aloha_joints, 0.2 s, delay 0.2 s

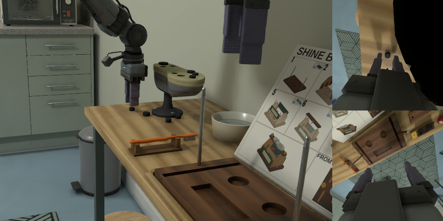R joints -20 6 -15 122 3 -101 13, 299 -179 292, 0 0 -100, 0 -100 0, 94. L joints -18 0 46 71 -23 -56 -6, 144 480 34, 0 0 -100, 32 -95 0, 33. Torso joints 744. Base. Camera 137 -757 367, 9 96 -28, 100 -8 4
[-0.316, -0.004, 0.807, 1.240, -0.407, -0.978, -0.111, 0.35, -0.353, 0.108, -0.257, 2.137, 0.050, -1.769, 0.230, 1.00, 0.744, 0.000, 0.000, 0.000]

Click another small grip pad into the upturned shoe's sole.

[-0.300, 0.019, 0.785, 1.167, -0.380, -0.929, -0.126, 0.35, -0.353, 0.108, -0.257, 2.137, 0.050, -1.769, 0.230, 1.00, 0.744, 0.000, 0.000, 0.000]
